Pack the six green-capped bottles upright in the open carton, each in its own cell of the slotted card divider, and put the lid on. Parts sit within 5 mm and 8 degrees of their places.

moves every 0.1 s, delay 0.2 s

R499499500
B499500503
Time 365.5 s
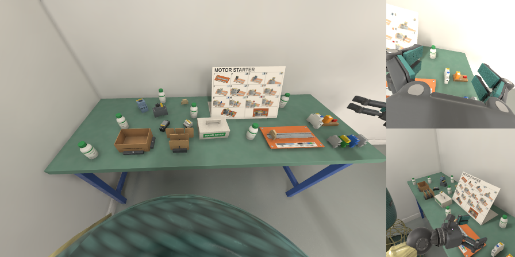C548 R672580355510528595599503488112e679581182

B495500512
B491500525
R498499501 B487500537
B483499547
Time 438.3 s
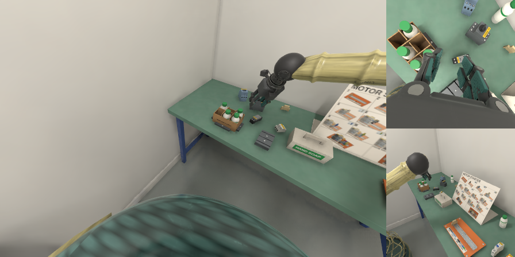C548 R584599387501590544600500497046e658522271

R547487481500503499500e519512461
R547487482500503499500
R547487482499502500500
R547487482499502500500
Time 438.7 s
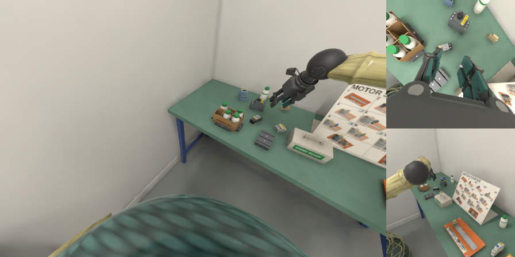C548 R605594378503590544600500493046e668528252

R547487482500503499500
R547488481500503499500
R547487481500503500500
R547487482500503500500
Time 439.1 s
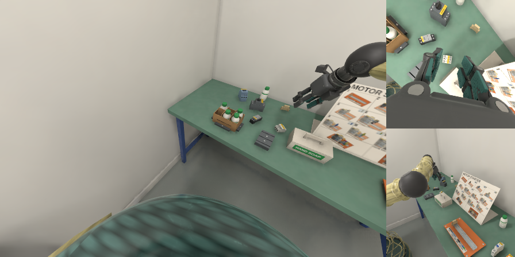C548 R626588370504590544600500490046e674534236

R547487482
R546487482499502499500
R547486482499503499500
R547487482500503500500e505518478
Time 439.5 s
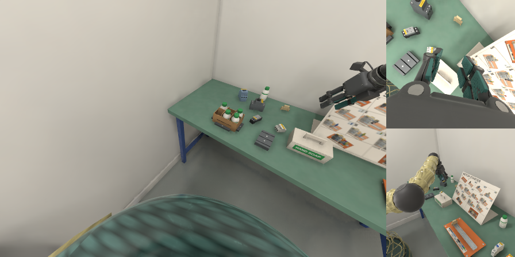C548 R647583362505589544599501487046e678541221

R547487481500503500500
R547488481500503499500
R546487482500503499500
R546486482
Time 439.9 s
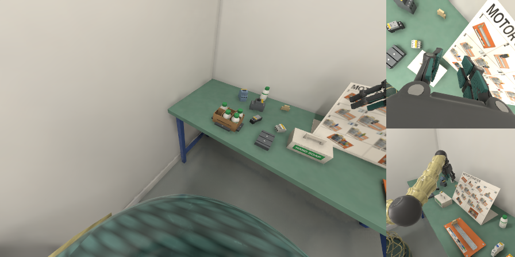C548 R669577354507590544599501483046e680548211

R547486482500502499500
R547487482500503499500
R547487482500503499500
R546487482500503499500
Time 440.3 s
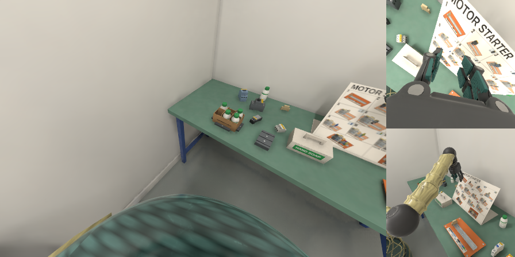C548 R690572346509589544598501480046e681552204

R547487482500503500500
R547488482500503500500
R547489482499503499500
R547489482
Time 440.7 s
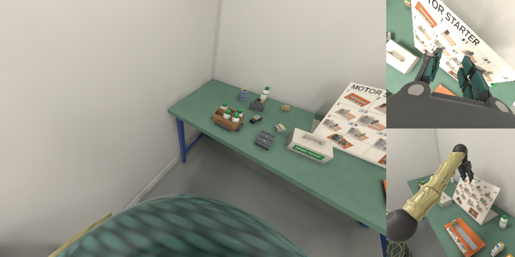C548 R711566337510589544597501476046e681554201

R546489482500502499500
R546491482500503499500
R546492482500503499500
R546492482500503499500
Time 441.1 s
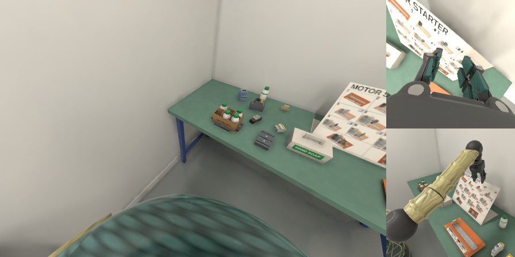C548 R732562329511590543596501473046e680553202

R545495483500503498500
R544498483500503498500
R541506484500503498500
R536517486500503498500
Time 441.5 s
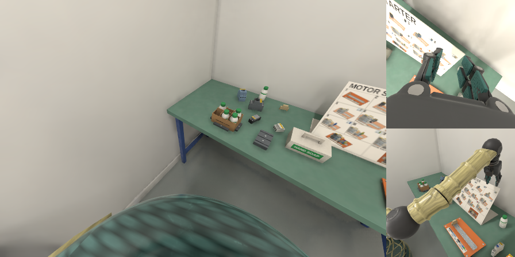C548 R752561321513590543595501469046e677551206

R528529489
R521539492500502499500
R513545494500503499500
R507549496
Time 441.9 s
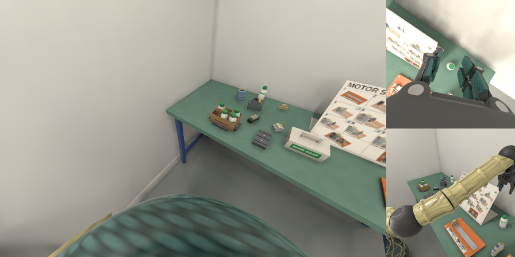C548 R767568316514589543594501466046e675551210

R503551498500502499500
R499551500
R497546500
R495537500
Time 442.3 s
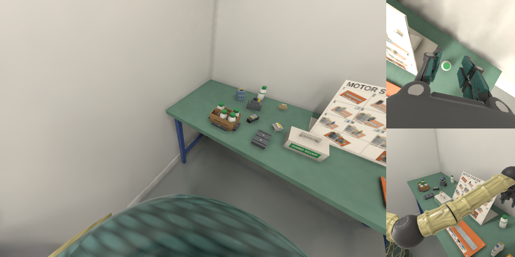C547 R772589314516589542593500463046e675559207

R495526500
R495516500
R495508500
R495503500
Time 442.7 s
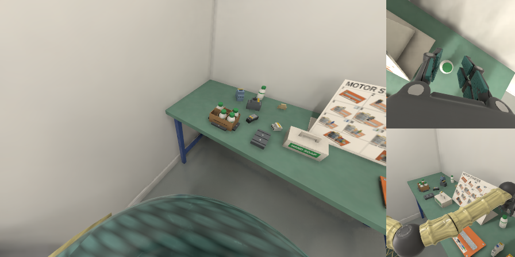C547 R772609314517589542593500462046e673565204

hold
R495501500499500501500
R495501500
hold
